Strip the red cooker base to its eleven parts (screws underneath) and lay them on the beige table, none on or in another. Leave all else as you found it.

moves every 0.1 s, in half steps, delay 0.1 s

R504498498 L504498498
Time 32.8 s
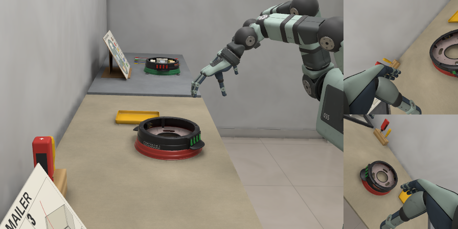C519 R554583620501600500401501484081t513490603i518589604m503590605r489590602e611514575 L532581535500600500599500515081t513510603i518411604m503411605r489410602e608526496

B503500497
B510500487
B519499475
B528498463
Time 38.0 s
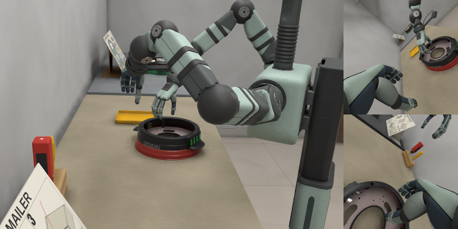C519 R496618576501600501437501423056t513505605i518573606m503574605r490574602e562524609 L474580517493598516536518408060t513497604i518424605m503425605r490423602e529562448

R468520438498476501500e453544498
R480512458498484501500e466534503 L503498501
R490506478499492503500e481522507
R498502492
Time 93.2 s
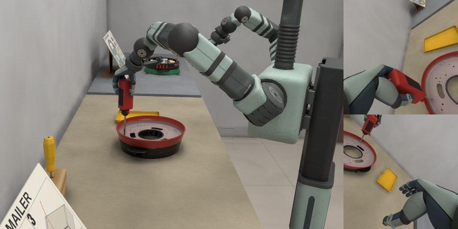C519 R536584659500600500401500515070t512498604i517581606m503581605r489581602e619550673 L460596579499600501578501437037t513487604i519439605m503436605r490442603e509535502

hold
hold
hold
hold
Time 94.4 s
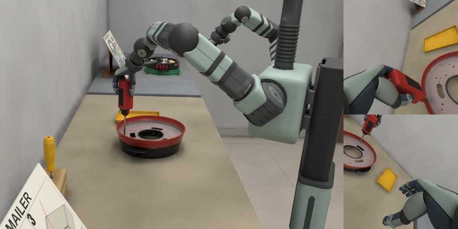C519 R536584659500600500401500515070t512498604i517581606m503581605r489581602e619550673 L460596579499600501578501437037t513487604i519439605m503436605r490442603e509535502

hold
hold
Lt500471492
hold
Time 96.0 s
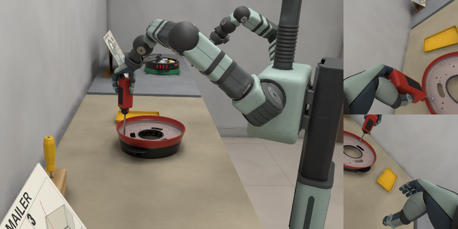C519 R535584659500600500401500515070t512498604i517581606m503581605r489581602e619550673 L460593579500600500578500438037t512487604i519439605m503436606r490442603e510534502

L529476570e504494564
L531488583
L529498588
L528498586
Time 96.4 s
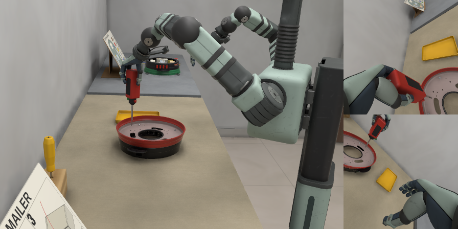C519 R536584659500600500401500515070t512498604i517581606m503581605r489581602e619550673 L466589595500600500578500437037t512487604i519439605m503436606r490442603e512532515

L527498576
L526496563
L518496542
L512496525
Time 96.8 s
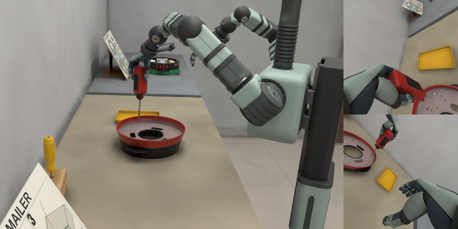C519 R535584659500600500401500515070t512498604i517581606m503581605r489581602e619550673 L471589612500600500578500437037t512487604i519439605m503436606r490442603e516533532

L504498509
L502498499
hold
hold
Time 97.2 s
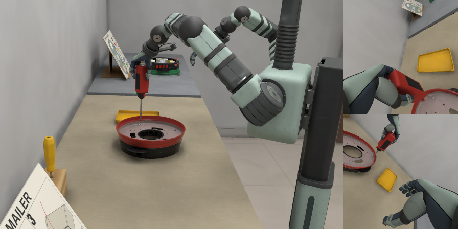C519 R535584659500600500401500515070t512498604i517581606m503581605r489581602e619550673 L472589614500600500578500437037t512487604i519439605m503436606r490442603e517533536

hold
L499508498
L495518498
L493520499
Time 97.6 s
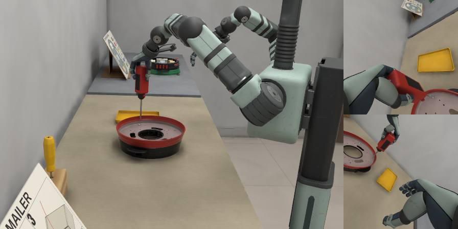C519 R536584659500600500401500515070t512498604i517581606m503581605r489581602e619550673 L471591615500600500578500437037t512487604i519439605m503436606r490442603e517534536

L495514498
L499516498
L501520497
L501520497
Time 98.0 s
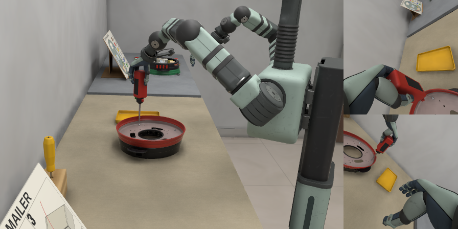C519 R535584659500600500401500515070t512498604i517581606m503581605r489581602e619550673 L470596615500600500578500437037t512487604i519439605m503436606r490442603e515536536

L502518495
L502518495t502471492i498517495m500511497r501505498
hold
hold
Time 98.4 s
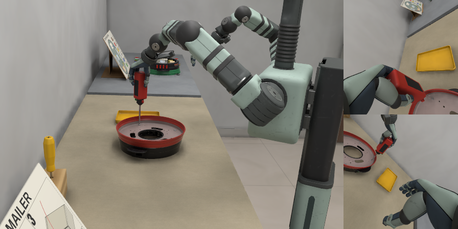C519 R536584659500600500401500515070t512498604i517581606m503581605r489581602e619550673 L470597615499600501578501437037t512487604i518439605m503436605r490443602e514537536

hold
Lt504470492i499515496r501504499
hold
hold
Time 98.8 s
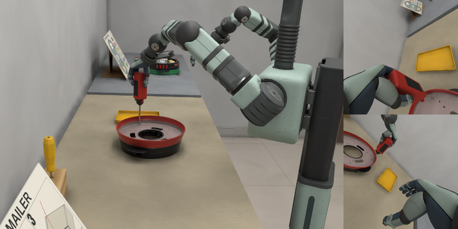C519 R536584659500600500401500515070t512498604i517581606m503581605r489581602e619550673 L470597615500600501578501437037t511487604i518439605m503436605r490443602e514537536

L503514496
hold
hold
L502514495
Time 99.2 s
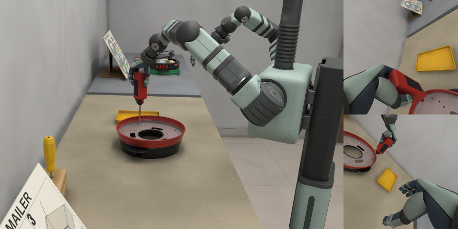C519 R536584659500600500401500515070t512498604i517581606m503581605r489581602e619550673 L470597615499600501578501437037t512487604i518439605m503437605r490443602e515537536

hold
hold
hold
hold
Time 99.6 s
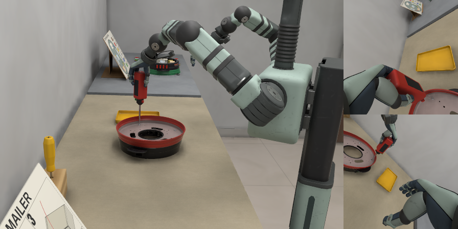C519 R536584659500600500401500515070t512498604i517581606m503581605r489581602e619550673 L470597615499600501578501437037t512487604i518439605m503437605r490443602e515537536

hold
L500514496
hold
hold
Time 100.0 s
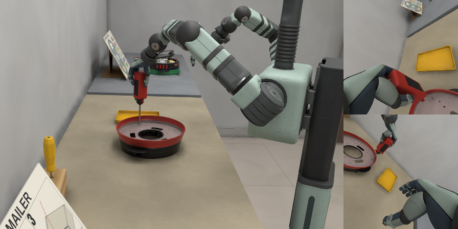C519 R536584659500600500401500515070t512498604i517581606m503581605r489581602e619550673 L470596615499600501578501437037t512487604i518439605m503437605r490443602e515537536

hold
hold
hold
L503514496
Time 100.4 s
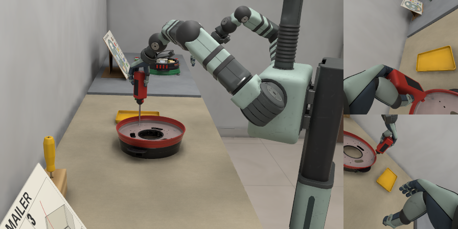C519 R536584659500600500401500515070t512498604i517581606m503581605r489581602e619550673 L470596615499600501578501437037t513487604i518439605m503437605r490443602e515537536

hold
hold
hold
hold
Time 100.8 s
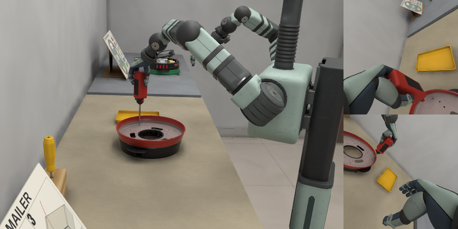C519 R536584659500600500401500515070t512498604i517581606m503581605r489581602e619550673 L470596615499600501578501437037t513487604i518439605m503437605r490443602e515537536

hold
hold
hold
hold
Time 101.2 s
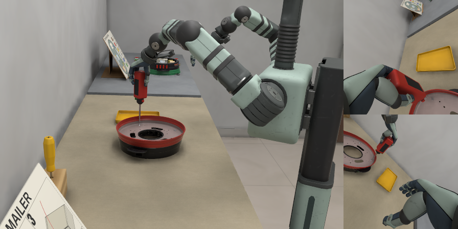C519 R536584659500600500401500515070t512498604i517581606m503581605r489581602e619550673 L470596615499600501578501437037t513488604i518439605m503437605r490443602e515537536

hold
hold
hold
hold
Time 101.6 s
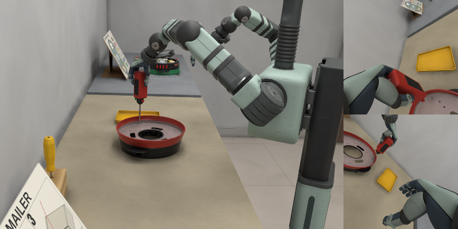C519 R536584659500600500401500515070t512498604i517581606m503581605r489581602e619550673 L470596615499600501578501437037t513488604i518439605m503437605r490443602e515537536

hold
hold
hold
hold
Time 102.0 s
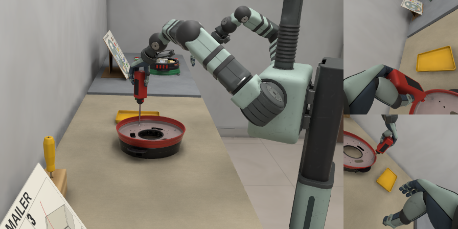C519 R536584659500600500401500515070t512498604i517581606m503581605r489581602e619550673 L470596615499600501578501437037t513488604i518439605m503437605r490443602e515537536

hold
Lt501470492
hold
hold
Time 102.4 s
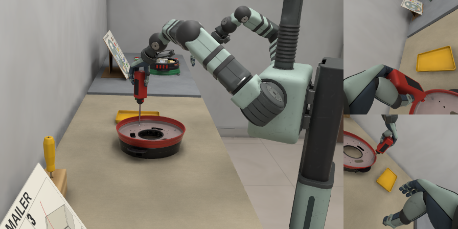C519 R536584659500600500401500515070t512498604i517581606m503581605r489581602e619550673 L470596615499600501578501437037t513488604i518439605m503437605r490443602e515537536

L502494495
L506474493
L526462490e507484488
L558460481e510474475
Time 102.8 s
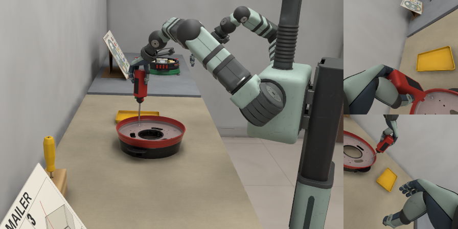C519 R535584660500600500401500515070t512498604i517581606m503581605r489581602e619550673 L471593615500600500578500437037t513487604i518439605m503437605r490443602e516536536

L580474473
L589488469
L592498470
L589498473
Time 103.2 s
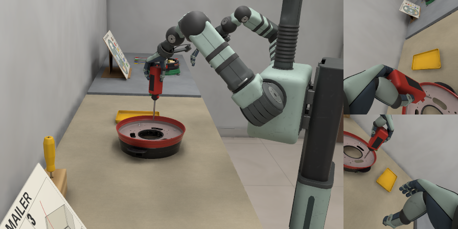C519 R536584659500600500401500515070t512498604i517581606m503581605r489581602e619550673 L488589609500600500578500437037t513487604i518439605m503437605r490443602e518529529

L581498475
L573498476500500500500t500470492
L553498481
L532496487
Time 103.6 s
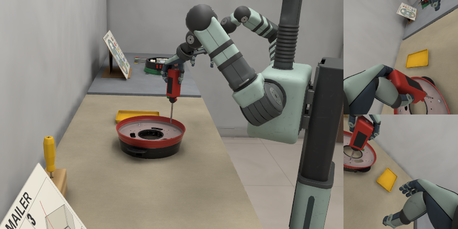C519 R535584659500600500401500515070t512498604i517581606m503581605r489581602e619550673 L505589605500600500578501437037t513487604i518439605m503437605r490443602e522524525

L514498493
hold
hold
L501496497
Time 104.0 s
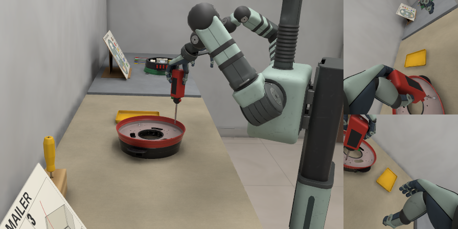C519 R535584659500600500401500515070t512498604i517581606m503581605r489581602e619550673 L508589604500600500578500437037t513487604i518439605m503437605r490443602e523523524

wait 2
L502508499e491510509
L503518501
L503520501
L502516499
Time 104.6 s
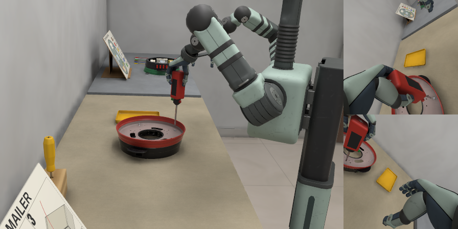C519 R535584659500600500401500515070t512498604i517581606m503581605r489581602e619550673 L508592604500600500578500437037t512487604i518439605m503437605r490443602e522524525

L502516499
L503520496
L502522495
L501518497
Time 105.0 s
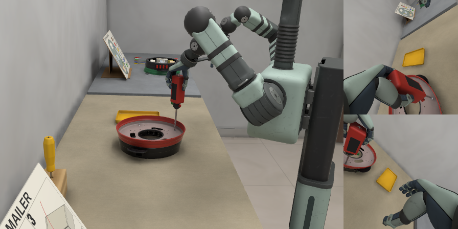C519 R535584659500600500401500515070t512498604i517581606m503581605r489581602e619550673 L508596605500600500578500437037t512487604i518439605m503437605r490443602e521526526

L500516496
hold
hold
L499516494
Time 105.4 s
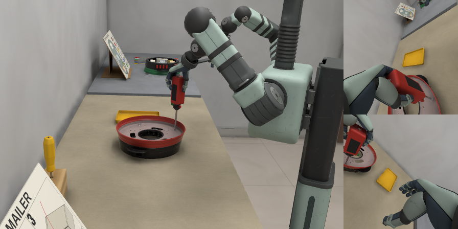C519 R536584659500600500401500515070t512498604i517581606m503581605r489581602e619550673 L508597605499600501578501437037t512487604i518439605m503437605r490443602e520526527

hold
Lt503470492r500504499
hold
L500516496
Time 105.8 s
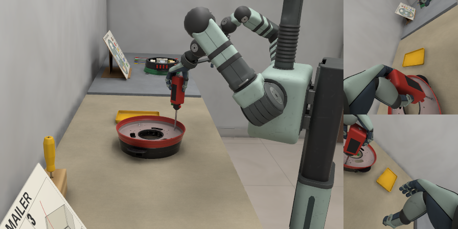C519 R536584659500600500401500515070t512498604i517581606m503581605r489581602e619550673 L508597605499600501578501437037t512487604i518439605m503437605r489443602e520526527

hold
hold
hold
hold
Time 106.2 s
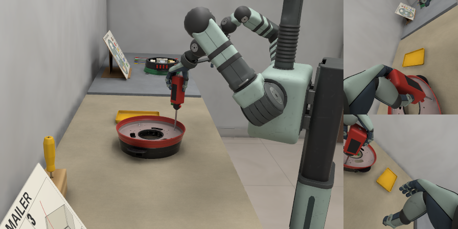C519 R536584659500600500401500515070t512498604i517581606m503581605r489581602e619550673 L508597605500600501578501437037t513487604i517439605m503437605r489444602e520526527

hold
hold
L501516493
hold
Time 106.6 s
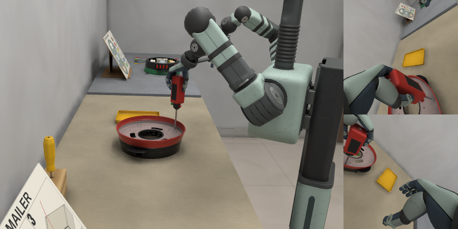C519 R536584659500600500401500515070t512498604i517581606m503581605r489581602e619550673 L508596605500600501578501437037t513487604i517439605m503437605r489444602e520526527

hold
hold
hold
L499516494
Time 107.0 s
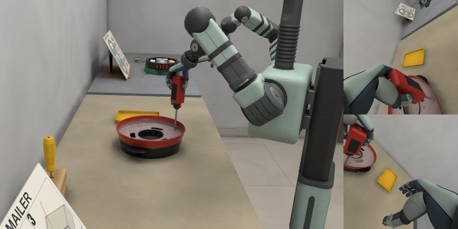C519 R536584659500600500401500515070t512498604i517581606m503581605r489581602e619550673 L508596605500600501578501437037t513487604i517439605m503437605r489444602e521526527

hold
L499516494
hold
hold
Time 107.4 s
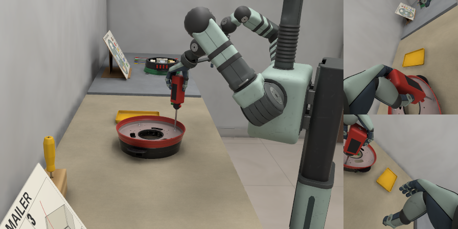C519 R536584659500600500401500515070t512498604i517581606m503581605r489581602e619550673 L508596605500600501578501437037t513487604i517439605m503437605r489444602e521526527

hold
hold
L499516494
hold
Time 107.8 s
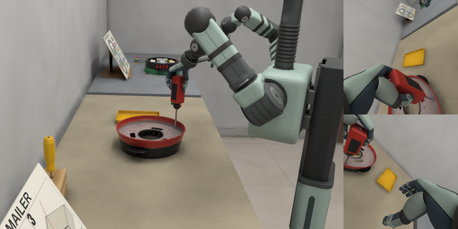C519 R536584659500600500401500515070t512498604i517581606m503581605r489581602e619550673 L508596605500600501578501437037t513487604i517439605m503437605r489444602e521526527

hold
L501516493
hold
hold
